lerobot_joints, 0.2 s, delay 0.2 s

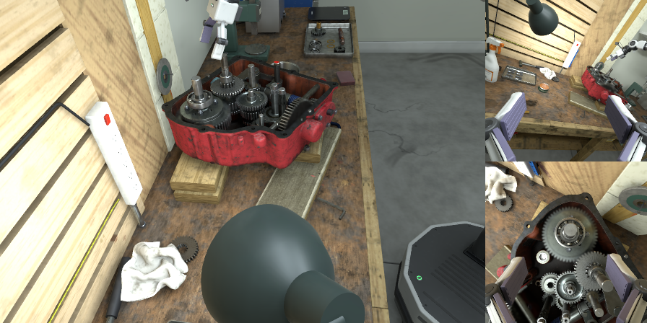R joints 138 49 59 -30 -46 167, 624 -696 389, 42 -11 -90, -25 -97 0, 96. L joints 149 54 116 65 -47 54, 545 279 448, 51 -86 -7, -77 -49 40, 96. Torso joints 746. Camera 1031 103 817, -37 -63 -68, -82 57 -9
{"right_j1.pos": 138.3, "right_j2.pos": 48.7, "right_j3.pos": 58.9, "right_j4.pos": -30.2, "right_j5.pos": -46.0, "right_j6.pos": 167.3, "right_grip.pos": 100, "left_j1.pos": 149.3, "left_j2.pos": 54.3, "left_j3.pos": 115.7, "left_j4.pos": 64.8, "left_j5.pos": -47.2, "left_j6.pos": 54.1, "left_grip.pos": 100, "t1.pos": 745.6}

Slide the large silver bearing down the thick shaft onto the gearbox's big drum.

{"done": true}
